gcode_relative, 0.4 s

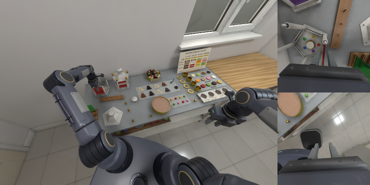R 301 -308 314, 0 0 -100, 0 -100 0, 35. L 511 536 112, 0 0 -100, -90 -44 0, 24. Base. Head 14 52. Camera 45 19 787, 60 15 -79, 24 -97 0

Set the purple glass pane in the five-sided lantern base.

T2 G91 G1 X-0.1 Y-0.3 Z32.2
